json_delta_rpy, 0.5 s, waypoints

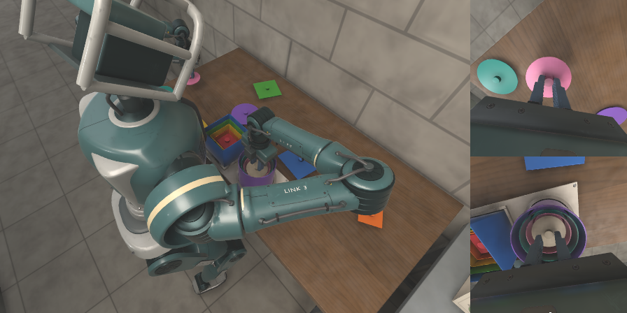R 303 -58 104, 0 0 -100, 16 -99 0, 24. L 306 509 80, 1 1 -100, 80 -61 0, 17. Base. Camera 30 -425 811, 26 50 -83, 87 -49 -2

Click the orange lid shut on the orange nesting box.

{"right": {"position": {"x": 26.1, "y": -31.0, "z": 47.1}, "rotation": {"roll": 0.1, "pitch": -0.2, "yaw": 3.0}, "grip": 0.33}, "left": {"position": {"x": 0.3, "y": -113.4, "z": 50.7}, "rotation": {"roll": -0.3, "pitch": 0.1, "yaw": -8.7}, "grip": 0.11}, "base": {"forward": 0.0, "left": -0.1, "turn_left": 0.0}}
